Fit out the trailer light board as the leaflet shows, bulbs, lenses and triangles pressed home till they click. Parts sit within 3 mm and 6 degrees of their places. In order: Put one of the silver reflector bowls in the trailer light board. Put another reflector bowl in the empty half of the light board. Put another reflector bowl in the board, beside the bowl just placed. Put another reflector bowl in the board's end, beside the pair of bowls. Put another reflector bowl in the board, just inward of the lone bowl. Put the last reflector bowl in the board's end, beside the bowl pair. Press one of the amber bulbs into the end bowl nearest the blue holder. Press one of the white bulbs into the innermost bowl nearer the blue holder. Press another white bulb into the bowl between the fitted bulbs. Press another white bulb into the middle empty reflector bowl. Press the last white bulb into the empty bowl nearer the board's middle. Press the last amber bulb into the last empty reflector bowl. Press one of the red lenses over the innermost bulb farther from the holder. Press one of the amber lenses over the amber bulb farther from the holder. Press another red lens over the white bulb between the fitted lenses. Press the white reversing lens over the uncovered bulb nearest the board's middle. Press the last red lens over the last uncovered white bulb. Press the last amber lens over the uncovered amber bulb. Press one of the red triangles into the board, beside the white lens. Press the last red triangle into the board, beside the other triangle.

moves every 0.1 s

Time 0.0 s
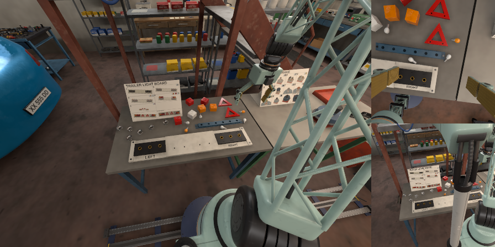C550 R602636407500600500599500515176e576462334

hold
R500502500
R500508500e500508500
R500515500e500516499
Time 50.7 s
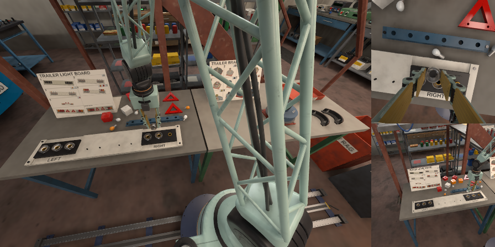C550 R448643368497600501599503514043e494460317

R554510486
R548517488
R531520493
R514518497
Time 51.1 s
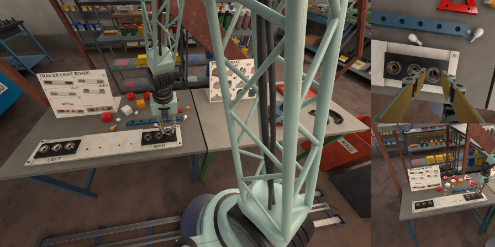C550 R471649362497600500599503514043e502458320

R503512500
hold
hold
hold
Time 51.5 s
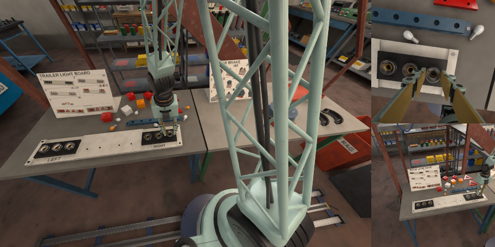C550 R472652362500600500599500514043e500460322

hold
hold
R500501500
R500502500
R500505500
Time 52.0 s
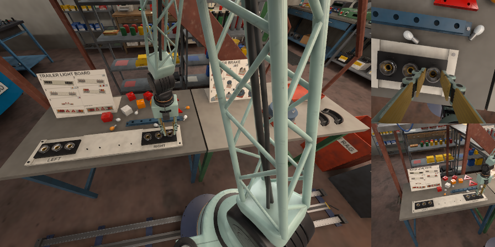C550 R472653362500600500599500514043e500460322

R500507500
R500506500
R500504499
R500503500
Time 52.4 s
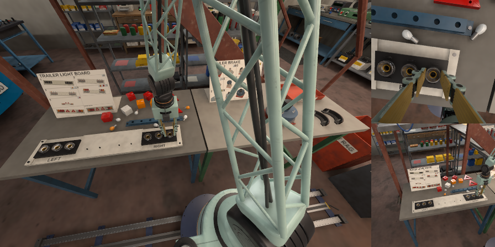C550 R472655362500600500599500514043e498462324

hold
R500501500
hold
R500501500500499500510
hold
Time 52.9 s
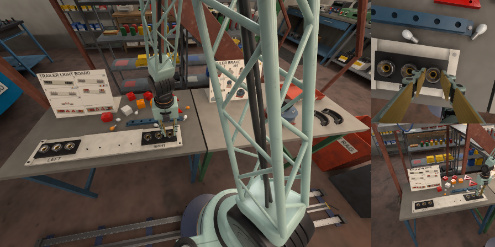C550 R472655362500600500599500515046e498462324

hold
hold
R500498500
R500491501
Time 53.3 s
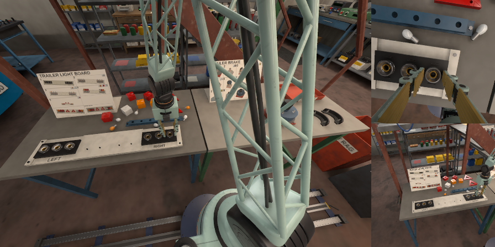C550 R472655362500600500599500515054e498462324

R502484504500498500500
R509481517499490501500
R515483531499482502500
R519491537498478503500
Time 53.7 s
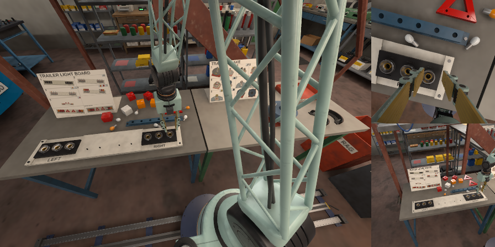C550 R476648368498600499596502529054e505458322

R519498538499476503500
R520503540500476503484
R520502539501476504500
R519502538502476504500
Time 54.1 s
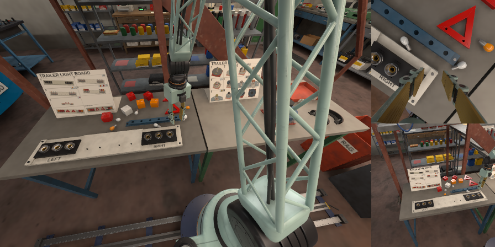C550 R484648385493600495579509561049e514462333

R519502538503476504500
R519502539504475505500
R520502540504475506500
R520503540505474506500
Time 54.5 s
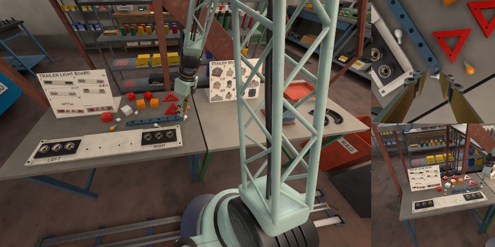C550 R492648402486599494550512586038e522467343

R520502539506474506500
R520502540507474506500
R520502540508474506500
R518502537509475506500
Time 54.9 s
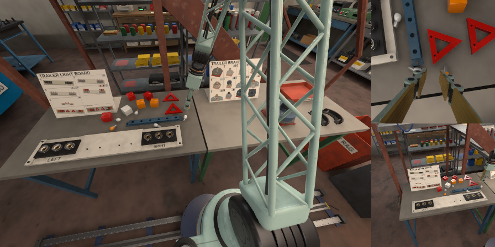C550 R501649419479598495511508599038e531472353

R514501528507481505500
R509501517505489503500
R503501508504495502500
R500500502
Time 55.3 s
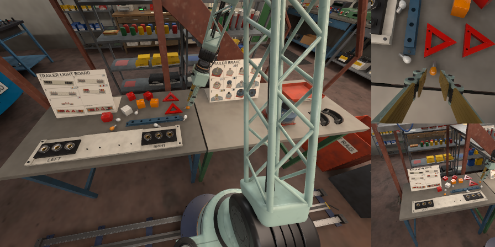C550 R505650428474596496490501600038e535476358

hold
R500500500500501499500
hold
hold
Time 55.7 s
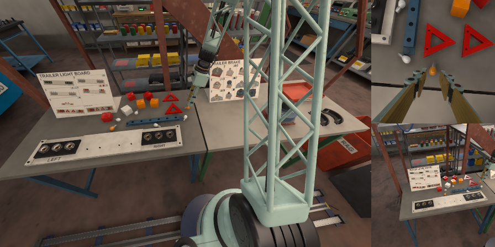C550 R505650428474597497491500600038e535475357

R500504499500502500500
R499510498500504500500
R499520498501505500500
R499525499501504500500
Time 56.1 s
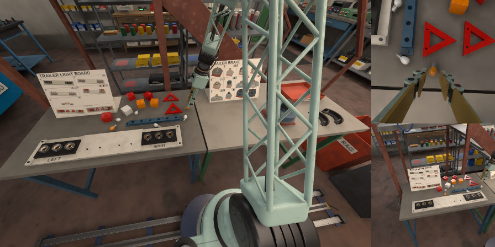C550 R505654427474597499495500600038e535477359

R500523499
R500515500
R500508500
R500504500500500500477
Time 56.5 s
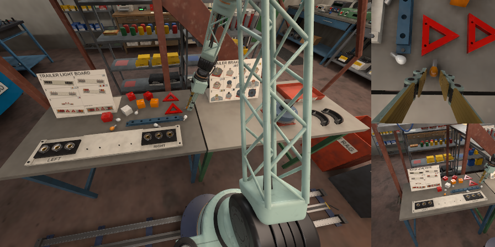C550 R505661427474597499497500600038e534481363

R500502500
hold
hold
hold
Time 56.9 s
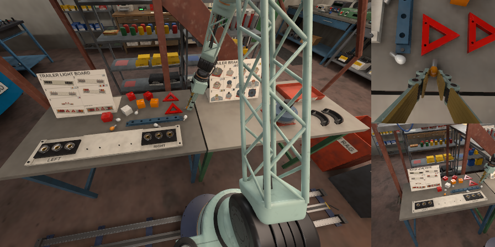C550 R505662427474597499497500600024e534481364

hold
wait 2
R499491499
R497482495498500499500
R489475480493500495500
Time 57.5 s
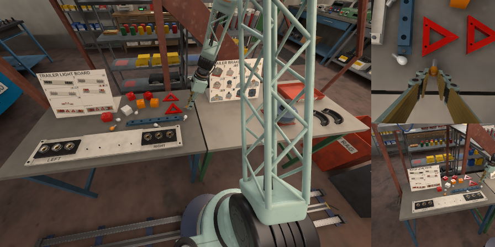C550 R504658426474597499497501600024e534479361

R480475466487500490500
R475479455484499485500
R474486451482498481500
R475491453484498478500
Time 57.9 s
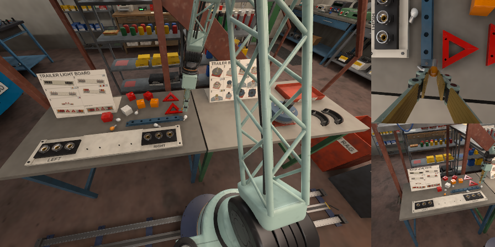C550 R495649409492598481499519598024e520475354

R477491457488497476500
R478491459491497475500
R480493463495496475500
R482494466498495475500
